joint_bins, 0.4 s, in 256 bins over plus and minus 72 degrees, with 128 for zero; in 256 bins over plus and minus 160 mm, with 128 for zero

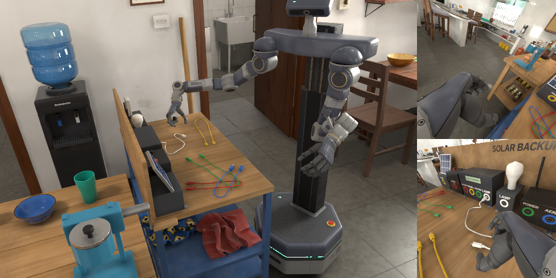R joints 86 59 -66 51 103 -80 -33, 433 -509 64, 1 64 -77, 100 -2 0, 37, tips 15 9 118, 15 79 111, 7 44 74, -10 40 66, -21 39 59. L joints 95 -12 -57 126 32 -73 25, 453 270 149, 58 -58 -57, -71 -70 0, 60, tips 15 -9 125, 21 -84 126, 4 -85 125, -12 -85 122, -28 -87 109. Torso joints 563. Base. Camera 1393 815 815, -58 -67 -46, -73 68 -6

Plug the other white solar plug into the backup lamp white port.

131 127 125 137 120 134 127 40 129 139 125 129 122 128 128 128 128 128 128 128 128 128 128 128 128 128 128 128 128 128 160 128 128 128 128 128 128 128 128 128 128 128 128 128 128 128 128 128 128 128
